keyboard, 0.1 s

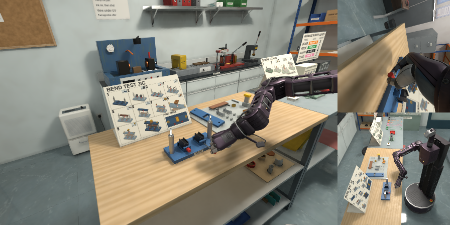R 161 436 528, -26 84 48, -88 0 -47, 4, tips 13 27 104, 13 50 105, 5 38 53, -9 35 47, -18 36 42. Base. Camera 472, -3 43 90, 100 6 0

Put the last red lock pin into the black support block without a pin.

> w1 x4
